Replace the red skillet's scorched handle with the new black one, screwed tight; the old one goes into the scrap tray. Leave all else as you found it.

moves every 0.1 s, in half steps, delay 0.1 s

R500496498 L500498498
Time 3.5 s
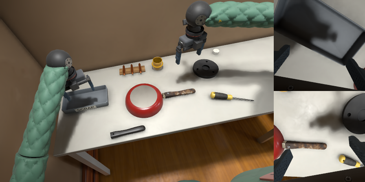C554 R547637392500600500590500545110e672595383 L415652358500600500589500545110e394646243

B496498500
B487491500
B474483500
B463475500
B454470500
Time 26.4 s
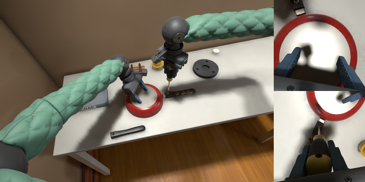C554 R522636367500600500425500566033e648590376 L490667360541590483462500408070e425573257

R504502498 L502504500500500498500
R502502500
R502504500
R502504500
R502506498
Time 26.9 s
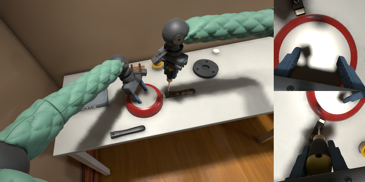C554 R522637367500600500425500566033e648591376 L490667360542589483462500408071e425574257

R502508500500496498500
R502508500500460498500
R502508500500418500500
R504508498500394500500
R504508498500388500500
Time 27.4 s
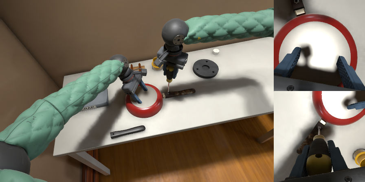C554 R522637367500600500406500534033e648590376 L490667360542589483462500408071e425574257

R502508498500388500500
R502508498500386498500e488492501
R502508498500384498500e488492501
R504506498500384500500e494494500
R504506498500384500500
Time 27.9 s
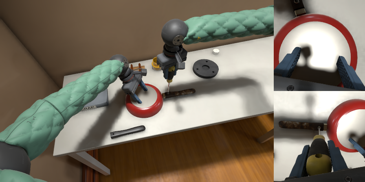C554 R522638367500600500420500440033e648587376 L490667360542589483462500408071e425574257

R504506498500384500500
R504506498500384500500
R504506498500384500500
R504506498500386500500
R504506498500386500500
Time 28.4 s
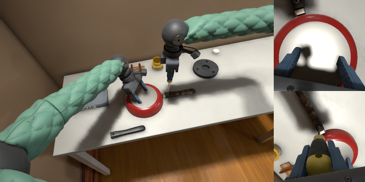C554 R522638366500600500509500400033e648585376 L490667360542589483462500408071e425574257

R504506498500386500500
R504506498500386500500
R504506498500386500500e492492501
R504506498500386500500
R504504500500386500500
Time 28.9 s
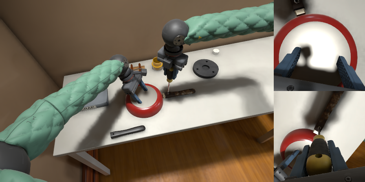C554 R522638366500600500589500455033e648582377 L490667360542589483462500408071e425574257

R504504500500386498500
R504504500500386498500
R504504498500386500500
R504504500500388500500
R504504500500388500500
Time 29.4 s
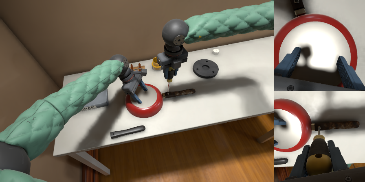C554 R522638366500600500586500551033e649581377 L490667360542589483462500408071e425574257

R504504500500384498500
R502504498502390500500
R502504498502426498500
R504504498500470498500
hold
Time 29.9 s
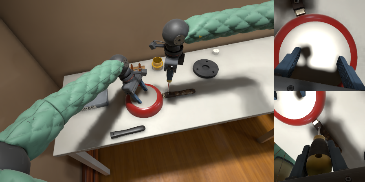C554 R522638367500600500521500598033e648580377 L490667360542589483462500408071e425574257

hold
R504492498
R502482498500506498500e492490501
R502482498500546498500
R502488498500588500500
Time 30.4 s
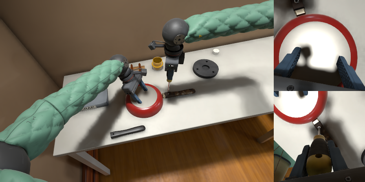C554 R522636367501600500525500597033e648578377 L490667360542589483462500408071e425574257

R502496498500610500500
R502498498502616500500
R502500498502618500500
R502498498500616502500
R502498498500618502500e492508499
